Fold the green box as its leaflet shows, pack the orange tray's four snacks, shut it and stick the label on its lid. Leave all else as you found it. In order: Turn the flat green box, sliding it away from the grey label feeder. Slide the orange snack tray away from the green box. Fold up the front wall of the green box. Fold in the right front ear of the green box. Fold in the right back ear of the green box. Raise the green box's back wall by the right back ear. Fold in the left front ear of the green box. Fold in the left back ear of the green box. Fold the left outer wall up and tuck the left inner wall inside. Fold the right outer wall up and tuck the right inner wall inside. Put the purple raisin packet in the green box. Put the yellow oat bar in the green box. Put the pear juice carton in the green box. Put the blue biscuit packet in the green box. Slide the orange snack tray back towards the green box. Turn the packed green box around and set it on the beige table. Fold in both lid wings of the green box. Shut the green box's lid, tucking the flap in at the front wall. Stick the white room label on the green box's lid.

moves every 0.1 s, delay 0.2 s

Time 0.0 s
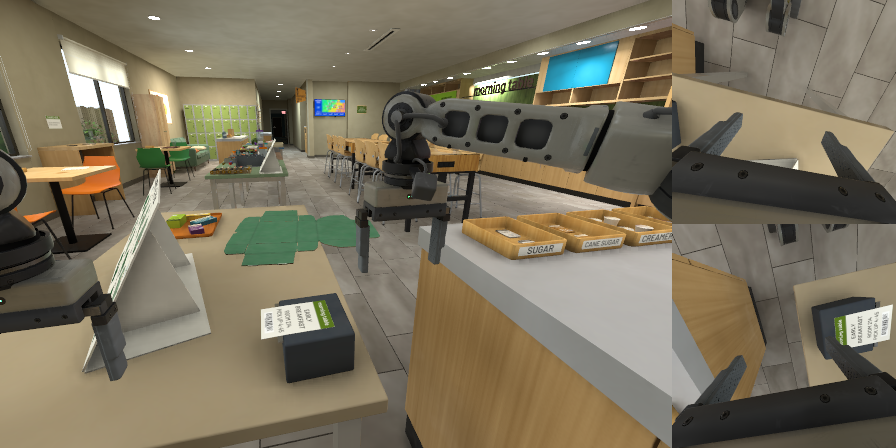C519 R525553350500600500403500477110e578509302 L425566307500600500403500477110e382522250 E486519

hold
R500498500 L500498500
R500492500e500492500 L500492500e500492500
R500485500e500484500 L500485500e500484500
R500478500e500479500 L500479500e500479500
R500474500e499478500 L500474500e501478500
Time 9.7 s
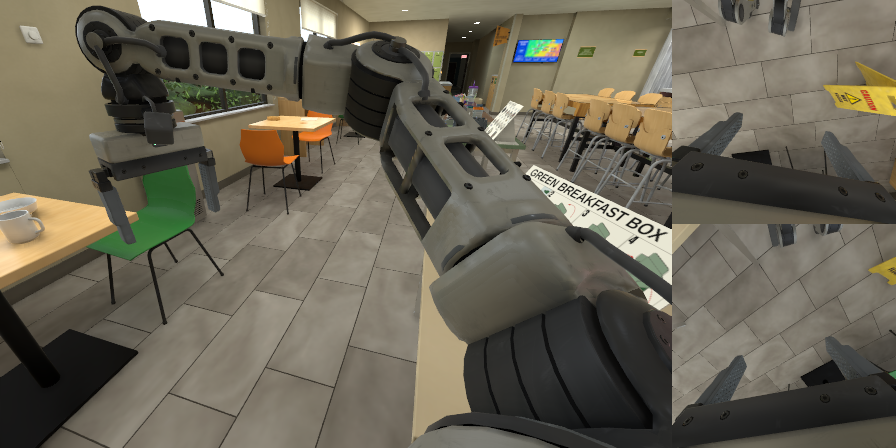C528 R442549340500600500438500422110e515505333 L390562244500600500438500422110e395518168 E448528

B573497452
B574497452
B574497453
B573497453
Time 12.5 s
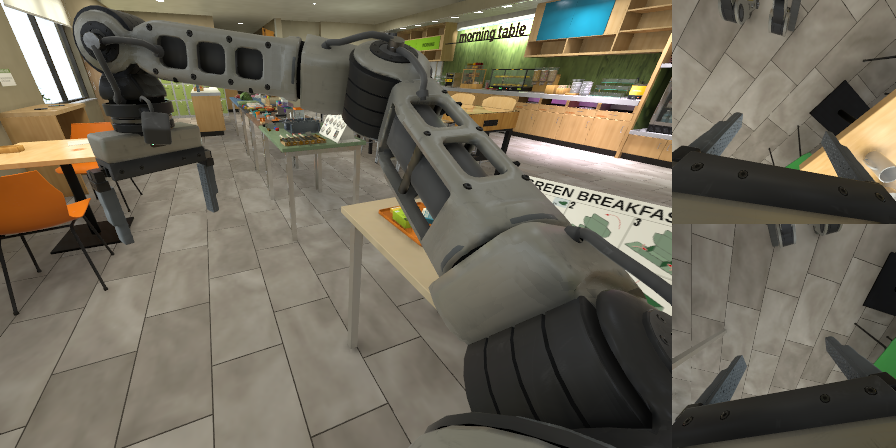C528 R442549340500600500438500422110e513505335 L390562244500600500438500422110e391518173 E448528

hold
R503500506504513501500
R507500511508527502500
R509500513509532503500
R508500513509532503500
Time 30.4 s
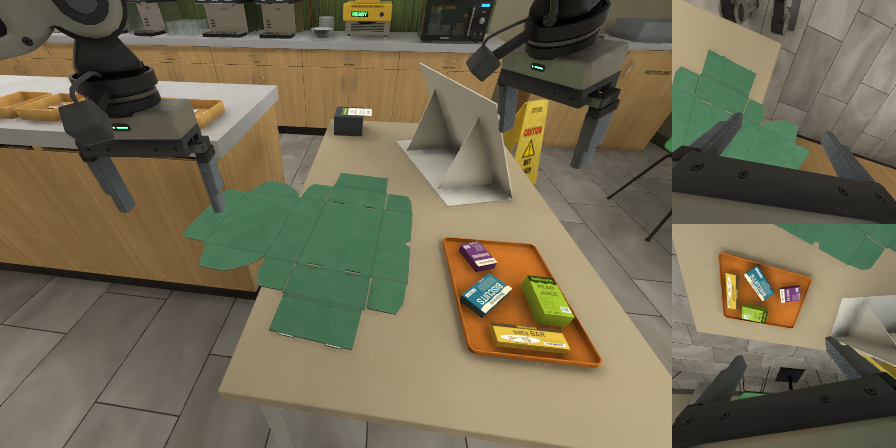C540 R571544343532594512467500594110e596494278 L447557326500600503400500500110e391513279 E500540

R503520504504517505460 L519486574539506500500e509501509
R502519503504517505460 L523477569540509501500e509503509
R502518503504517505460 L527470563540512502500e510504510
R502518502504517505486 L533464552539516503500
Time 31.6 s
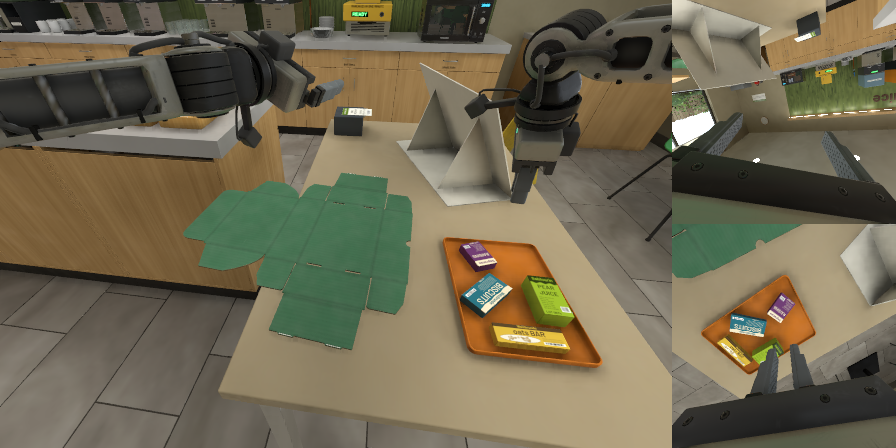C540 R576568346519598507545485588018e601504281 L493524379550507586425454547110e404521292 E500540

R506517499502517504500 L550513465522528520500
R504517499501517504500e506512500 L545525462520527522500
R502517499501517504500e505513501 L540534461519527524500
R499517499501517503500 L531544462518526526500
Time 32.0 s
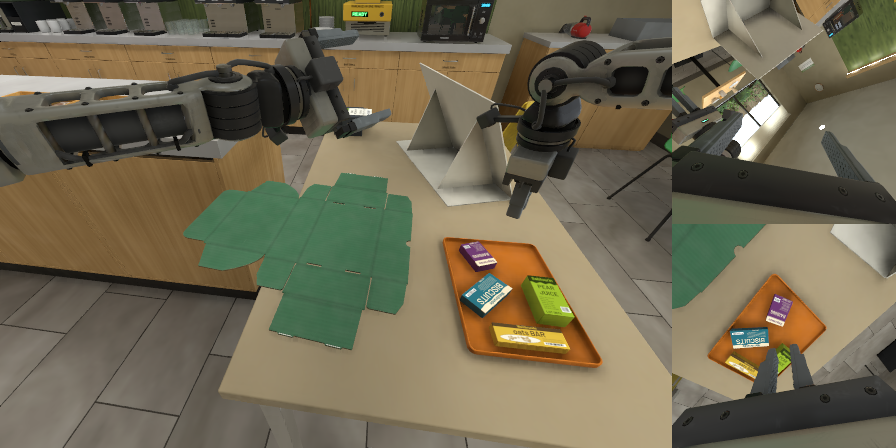C540 R578576346514599506568486572018e603508281 L516528364581500558465420550110e408526295 E500540

R497517499501518503500 L523552464516524528500
R495517499501518503500 L513557470515521530500
R494517498501517504500 L505560475515520532500
R492517497501517504500 L496562482515518533500
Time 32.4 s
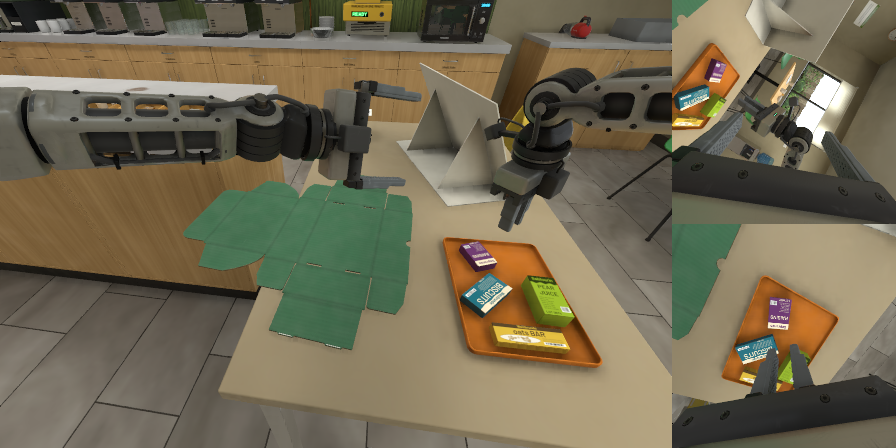C540 R577584346511599504585489551018e604513281 L528548348593525528517406529110e415522298 E500540

R489517497500518503500 L487562489516515534500
R485516498500518503500 L478559498516512535500
R482515498500517503500 L473553506515509535500
R483512497500513502500 L475538509513505528500
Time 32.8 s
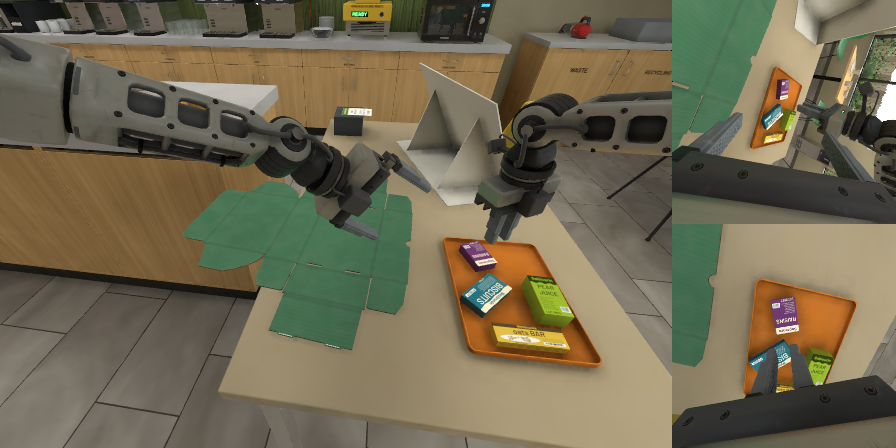C540 R573591345506600502596493527018e604516283 L525575341575564516565424497110e426510299 E500540

R487509498500510502500 L479523510510502521500
R489507499500509502500 L480517510509501518500
R489507499500508501500 L481516510509501517500e525493495
R489508498500508501500e494500505 L480515511509501517500e514501500
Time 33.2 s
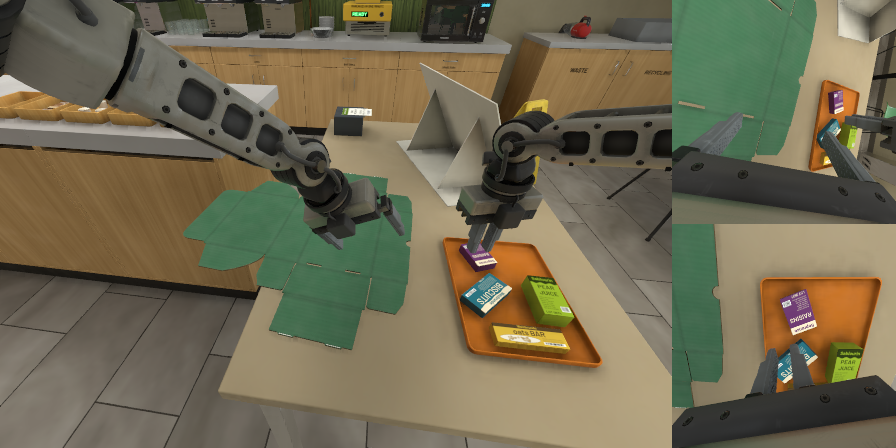C540 R567596344503600501600497508018e601518285 L515590346547584526588457481110e444499296 E500540

R489508498500509501500e494500504 L478514513509500518500e509505502
R488508498500509502500e495501504 L478512515511499518500e509506502
R489508498499509502500 L479510516511499518500e509508503
R493505499499506501500 L486505511507500512500e506505502
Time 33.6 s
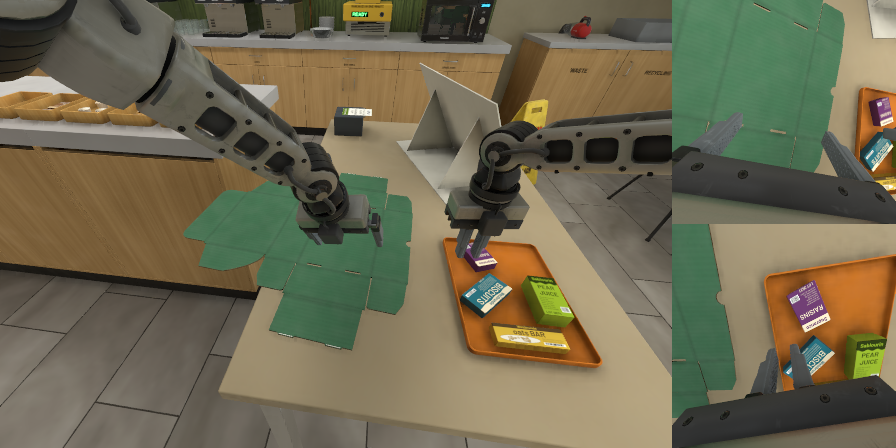C540 R562600343502600501600499494018e599518287 L505597351524590538596485476110e451498296 E500540

L495501504503500504500e502501500
L499500500
hold
L500502500
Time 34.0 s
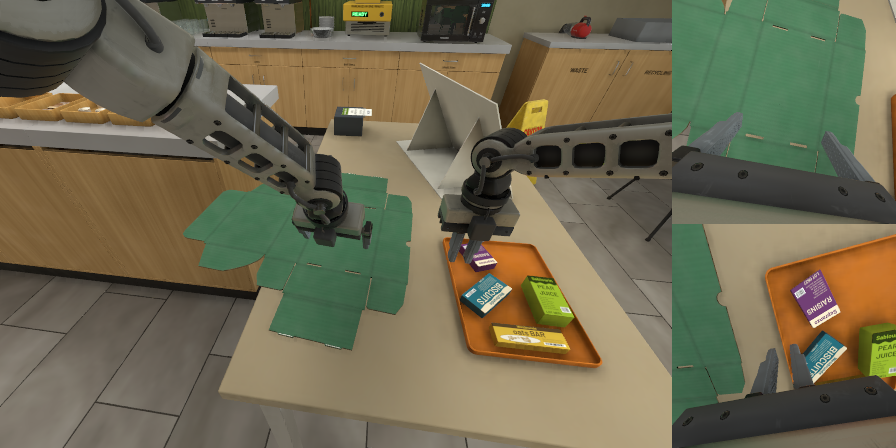C540 R559602343500600500599500487018e597519289 L500599355511588546597500475110e454500296 E500540

L499518501e499514506
L498535502e498528512
L498533502e498526510
L499520501e499517506
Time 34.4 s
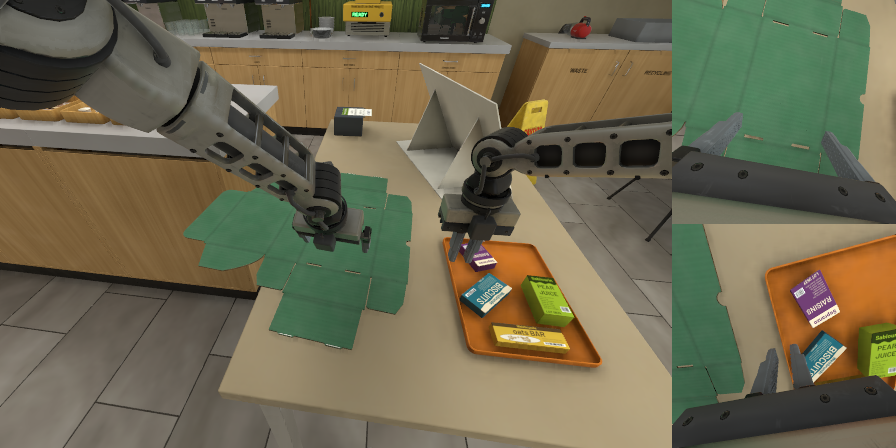C540 R559601343500600500599500487018e597519289 L500604355512588546597500475110e454503298 E500540

L500514500e498513504
L500513499e497513504
L500508500
hold
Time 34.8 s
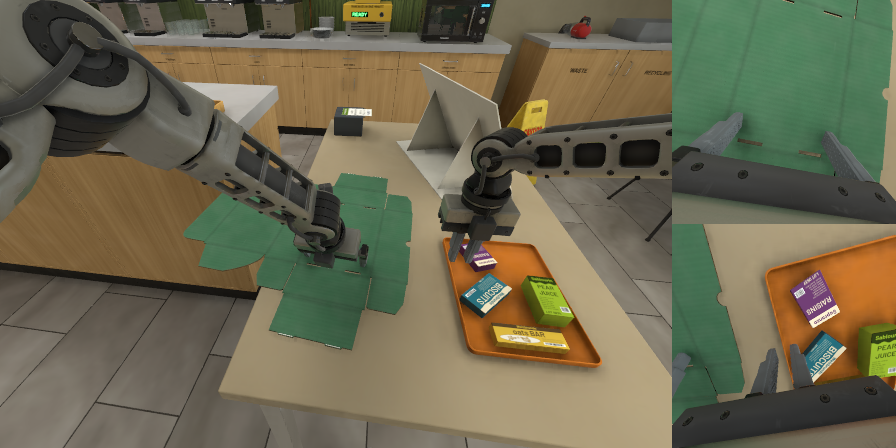C540 R559601343500600500599500488018e598519289 L500613355512588546597500475110e453512301 E500540

hold
R499517503
R498532505
R499531504
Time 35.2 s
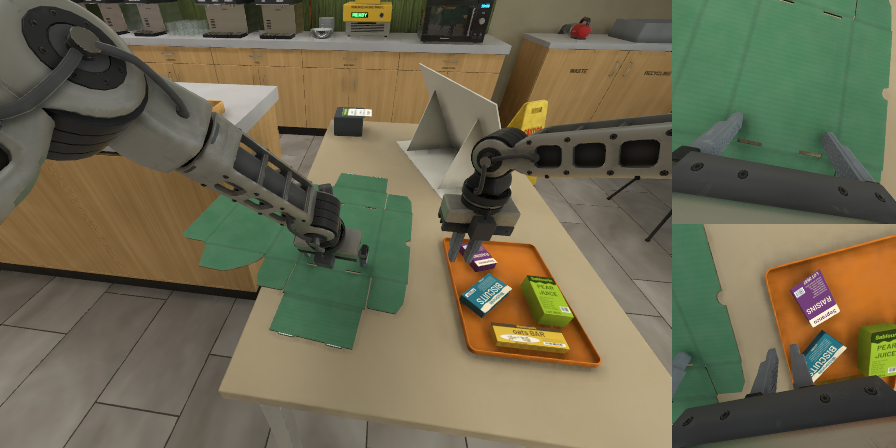C540 R559602343500600500599500487018e598519289 L500613356512588546597500475110e452513302 E500540

R500519502
R500509501
hold
R500501501
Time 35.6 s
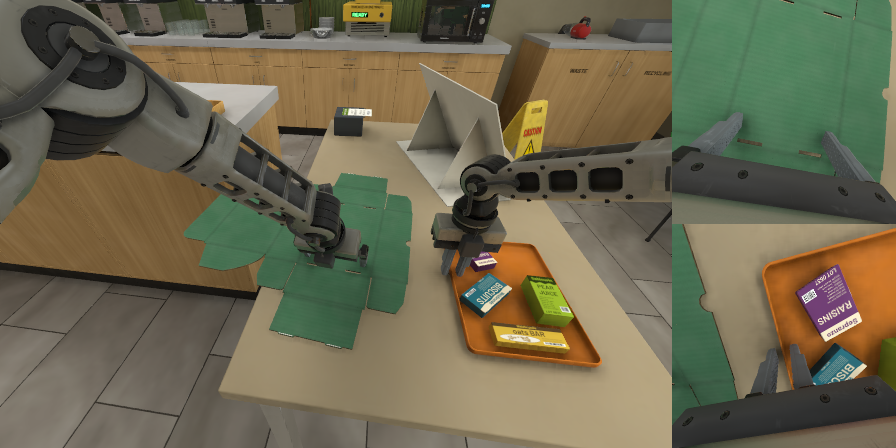C540 R559613344500600500599500488018e595525292 L500613355512588546597500475110e452513302 E500540

R500501501500500500493
hold
R500500501500500500496
hold
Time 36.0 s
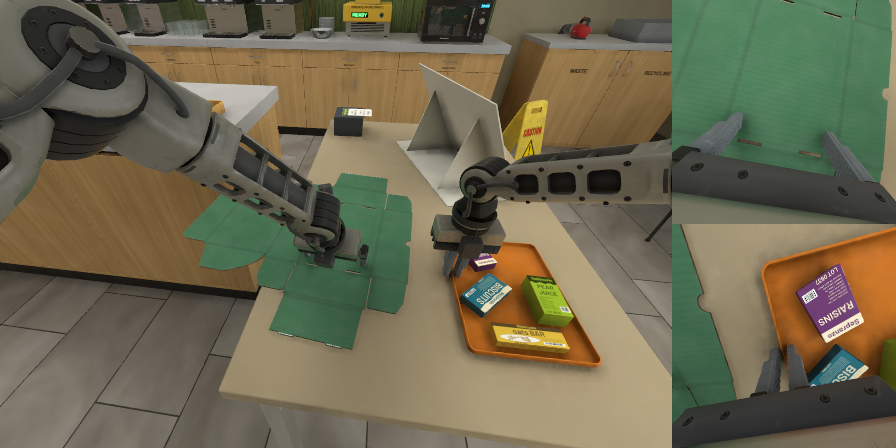C540 R559613344500600500599500488011e595526292 L500613355512588546597500475110e452513302 E500540

R502500500500501500497
R513501498
R526501497500500500500
R532501496e522506484
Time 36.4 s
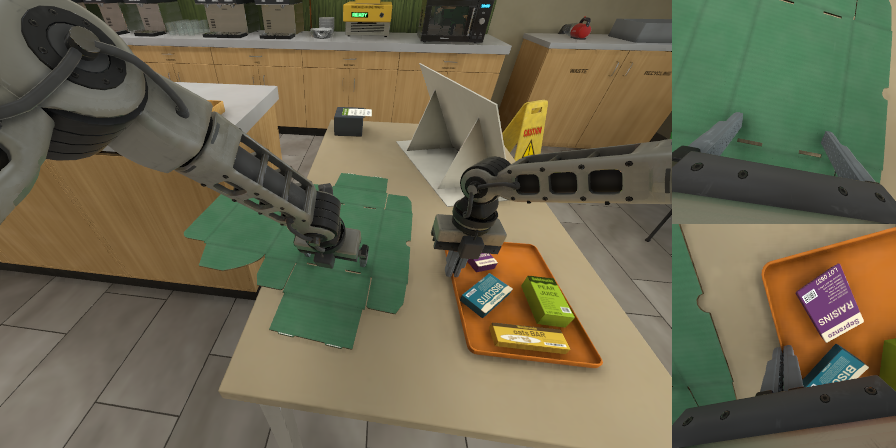C540 R559613344500600500599500487003e595525292 L500613355512588546597500475110e452513301 E500540

R532501496
R532501496500500500504
R532501497
R532501496
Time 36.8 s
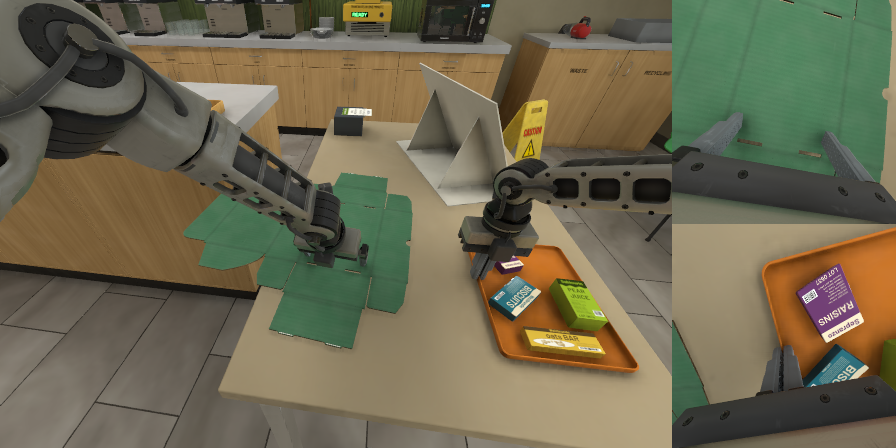C540 R573613342500600500599500487003e603527286 L500612355512588546597500475110e452513301 E500540

R530501496500500500515
R519501498
R506498500
R500486501
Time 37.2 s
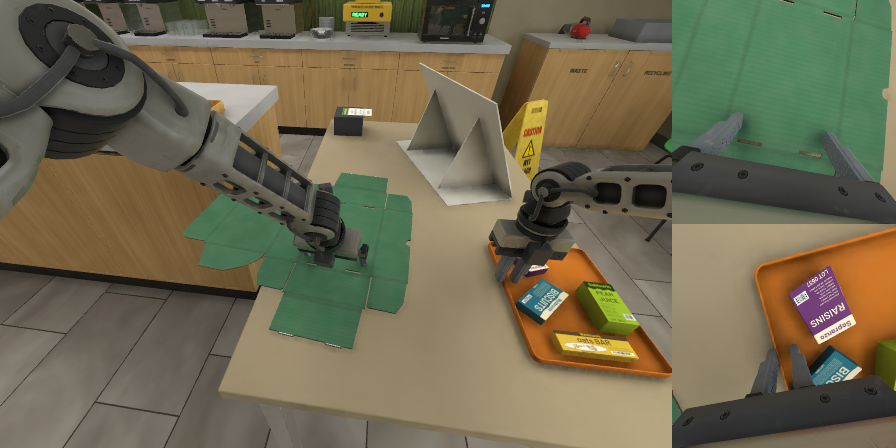C540 R586613340500600500599500487018e609528280 L500613356512588546597500475110e452513301 E500540

R500473501
R500467501
R500469501
R499481501
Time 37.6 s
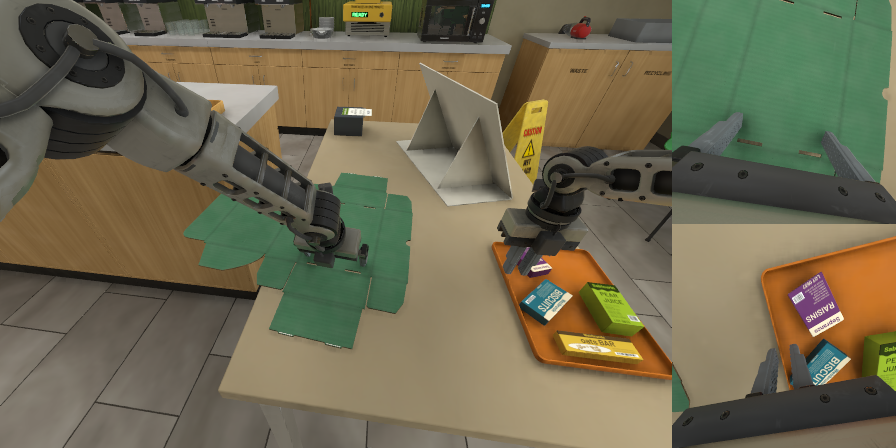C540 R586605340500600501599500487018e611525278 L500613356512588546597500475110e452513301 E500540

hold
hold
hold
hold
hold
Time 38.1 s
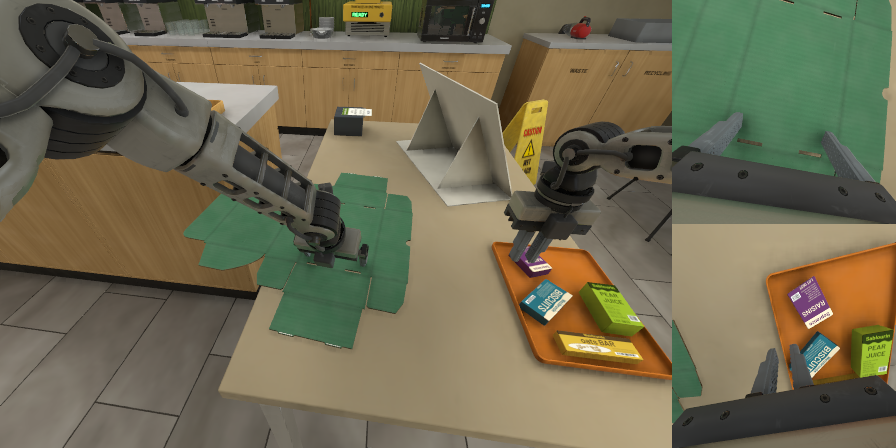C540 R586598340500600500599500487018e612522276 L500613355512588546597500475110e452513301 E500540

R500502502
hold
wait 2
L491508496499506500500e487504503
L483508493499512500500e473503503
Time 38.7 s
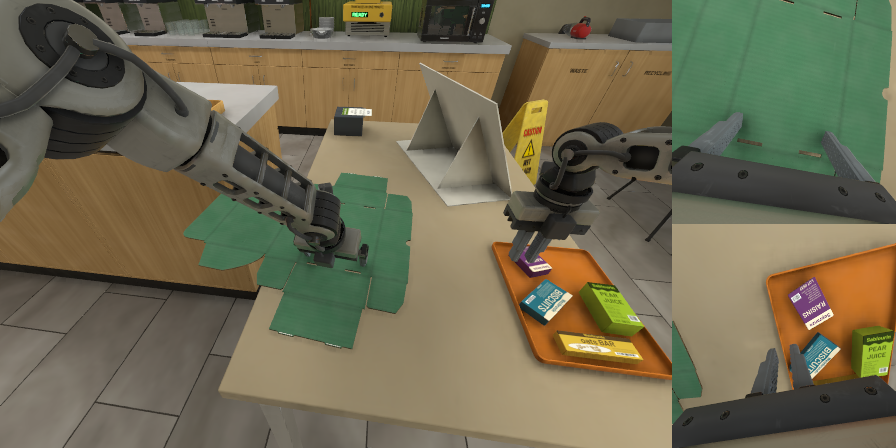C540 R586598340500600500599500487018e612522276 L500613355512588546597500475110e452513301 E500540

L477508491499515501500e463505502
L476508490498517501500e460507500
L477508489498518501500e462506498
L479508489499518501500e466507497
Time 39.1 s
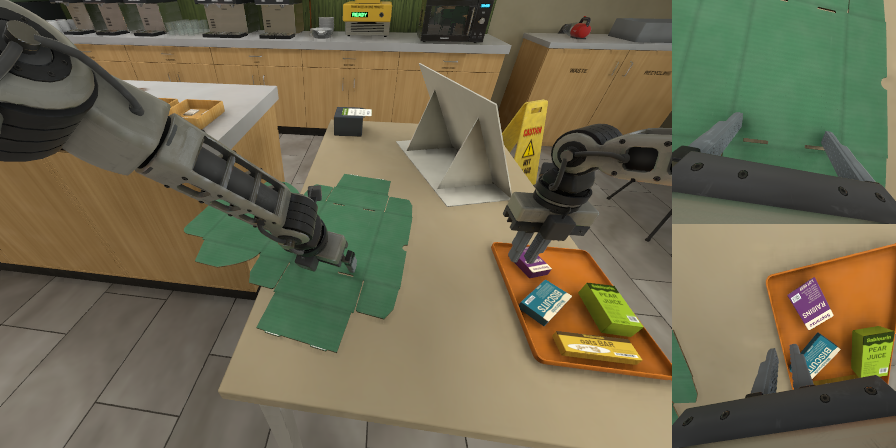C540 R586599340500600500599500487018e612522276 L494613353520587544591500459110e442513302 E500540

L481507489499517500500e470507496
L483508487498518501500e473507495
L485508487498518501500e475509495
L487507487498518501500e474511494
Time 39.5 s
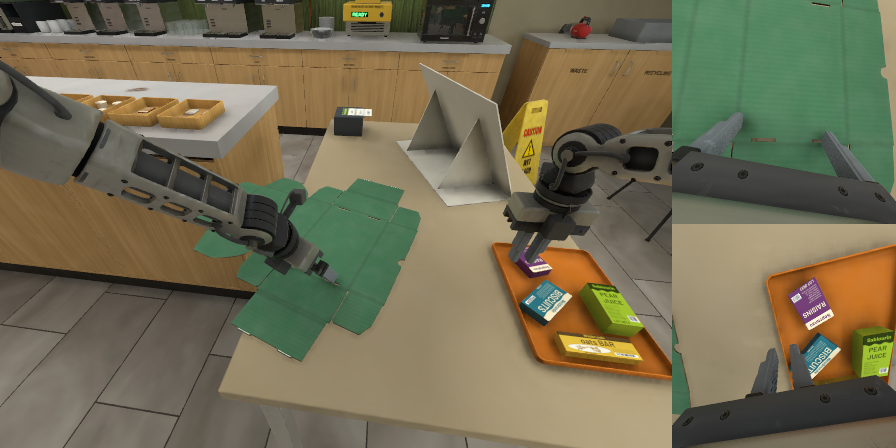C540 R586599340500600500599500487018e612522276 L486613349530587539578501437109e427515300 E500540

L488507486498517501500e471519493
L489507485497517500500e469523491
L489507485497518500500e471525490
L490507485498516501500e475524490
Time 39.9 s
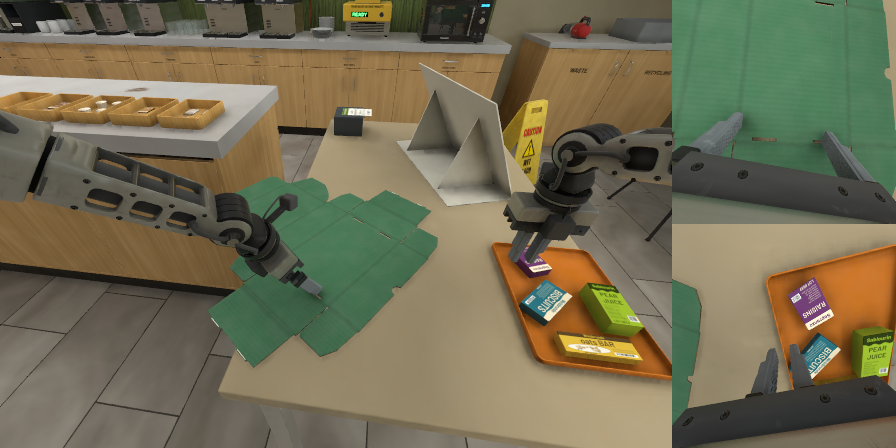C540 R586599340500600500599500487018e612522276 L481613345538587530559502419110e416519298 E500540

L493507489498510501500e486516494
hold
L498507496
hold
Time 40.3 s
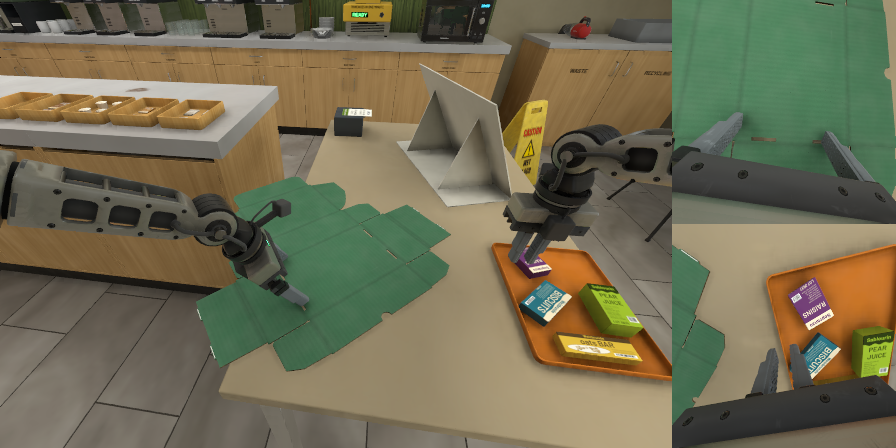C540 R586599340500600500599500487018e612522276 L479613341543587522543502410110e406526294 E500540

R496500500500500500493 L498507495498502501500
R477500494500499503500 L495507490498507501500
R457501488500498505496 L492507484498513501500
R447501485500497506500 L491507481498516501500
R446501485501497507497e493497507 L491507480498517501500
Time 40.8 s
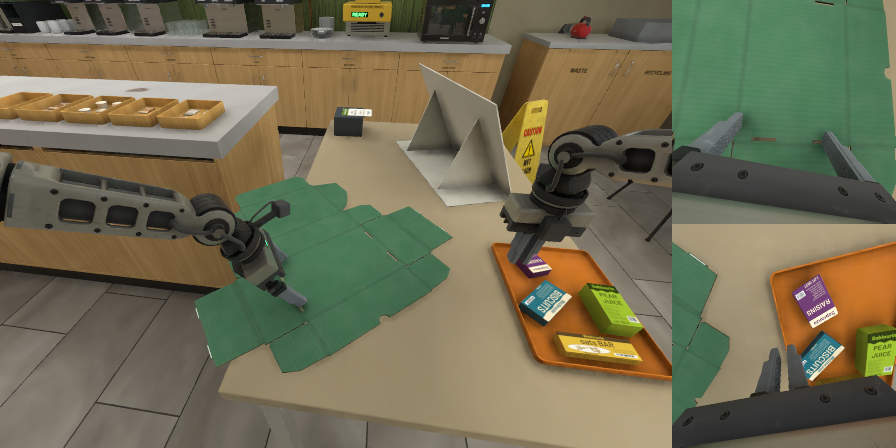C540 R582599339498600500599502488011e611522276 L478613340544588520539502408110e404527293 E500540

R446501485501497508500e491497509 L492507480498517501500
R446501485500497507500 L493507481498517501500
R447501485500498507500 L493507481498517501500
R447501485500498507500 L494507481498517501500
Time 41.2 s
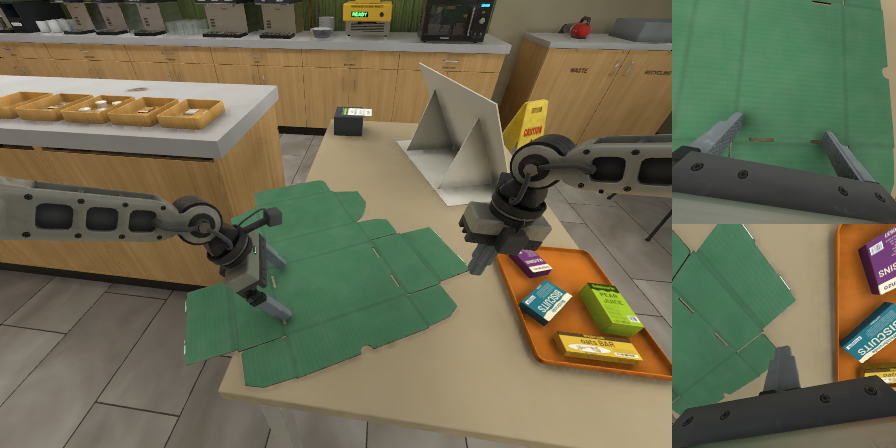C540 R559599333488599501599512492000e609521279 L475613334547588510517502402110e399531289 E500540

R446501485500497508500 L495507481498517501500
R446501486500497508500e480499516 L496507481498518501500
R447501485500497507500e477499517 L496507481498518501500
R451500486501498506500 L497507483498516501500
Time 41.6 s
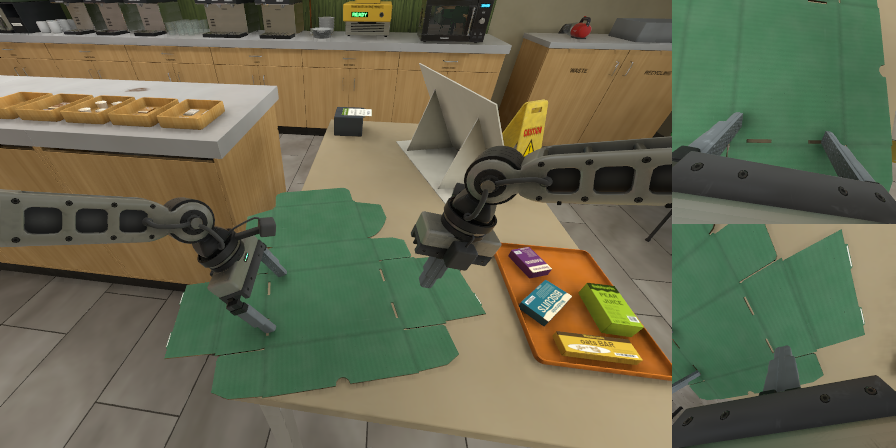C540 R535600326478598501597522496000e602522286 L472613328548588499494502400110e396533287 E500540

R470500491500499504500 L498507487498511501500
R490500497500499502500
hold
hold
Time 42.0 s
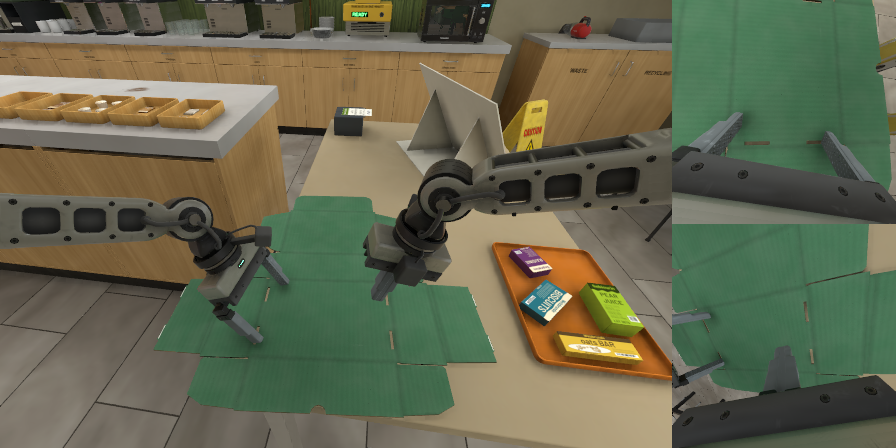C540 R516599320470595500595530499000e594522292 L471613323546588489475502403110e396534287 E500540

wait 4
R500500501
hold
hold
R500500500
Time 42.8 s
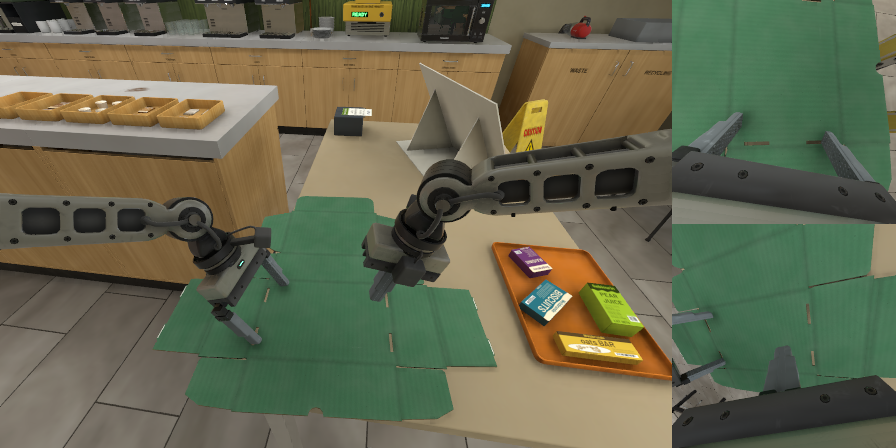C540 R516599321469595500595531500000e594522292 L471613323546588489474502403110e396534287 E500540

R499502500 L499499491499501503460
R498505500500501500500 L498486484501499506500
R497508499500502500500 L496478478503496508500
R497509498 L494482472505494511500e494470492
R497509499500501500500 L493490467506494513500
